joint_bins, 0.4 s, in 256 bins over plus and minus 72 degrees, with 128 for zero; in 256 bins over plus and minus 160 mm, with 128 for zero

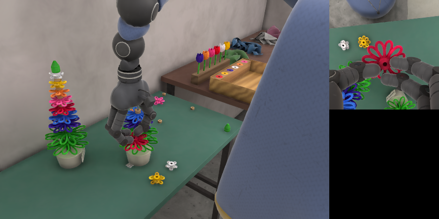R joints 118 -2 -105 123 -62 15 122, 452 191 207, 0 -1 -100, -5 100 0, 7, tips 0 -18 159, 15 19 161, -15 5 158. Torso joints 591. Camera -119 553 674, 67 -56 -49, -63 -78 3

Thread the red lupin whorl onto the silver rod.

140 137 134 127 126 144 105 0 128 128 128 128 128 128 128 128 128 128
